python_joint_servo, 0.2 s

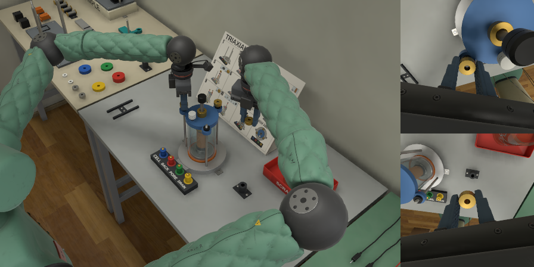R joints 122 29 -109 94 -63 86 39, 789 -64 292, 0 -1 -100, 34 -94 1, 27. L joints 99 45 -83 108 100 -100 -153, 733 180 230, 0 0 -100, -60 -80 0, 27. Torso joints 528. Base. Camera 82 -666 1151, 46 54 -71, 76 -65 -1
right.servo_j([2.131, 0.508, -1.910, 1.642, -1.101, 1.502, 0.683])
right.gripper.move(0.027)
left.servo_j([1.727, 0.793, -1.446, 1.881, 1.738, -1.754, -2.671])
left.gripper.move(0.027)
torso.move(0.528)
base.move(0.000, 0.000, 0.000)

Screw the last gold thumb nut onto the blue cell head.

right.servo_j([2.126, 0.512, -1.902, 1.644, -1.107, 1.504, 0.639])
right.gripper.move(0.000)
left.servo_j([1.725, 0.794, -1.446, 1.883, 1.738, -1.752, -2.664])
left.gripper.move(0.017)
